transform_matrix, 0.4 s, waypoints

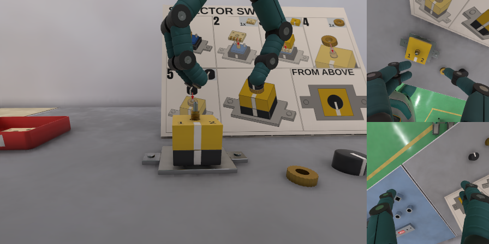R 489 -235 176, 0 0 -100, 0 100 0, 126, tips 0 -75 146, 12 74 147, -12 74 147. L 370 89 106, 0 1 -100, 72 -69 -1, 62, tips 0 40 139, 12 -39 140, -12 -39 140. Base. Camera 172 42 105, 86 44 -24, 45 -89 0
right matrix: -1.000 0.000 0.001 0.489 0.000 1.000 -0.001 -0.235 -0.001 -0.001 -1.000 0.176; gripper: 0.126; thumb: 0.000 -0.075 0.146; index: 0.012 0.074 0.147; middle: -0.012 0.074 0.147
left matrix: 0.691 0.723 -0.002 0.370 0.723 -0.691 0.009 0.089 0.005 -0.008 -1.000 0.106; gripper: 0.062; thumb: 0.000 0.040 0.139; index: 0.012 -0.039 0.140; middle: -0.012 -0.039 0.140
base: 0.000 0.000 0.000

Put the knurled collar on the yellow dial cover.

right matrix: -1.000 0.000 0.001 0.489 0.000 1.000 0.000 -0.234 -0.001 0.000 -1.000 0.176
left matrix: 0.328 0.945 -0.002 0.375 0.945 -0.328 0.002 0.026 0.001 -0.002 -1.000 0.089; thumb: 0.000 0.040 0.140
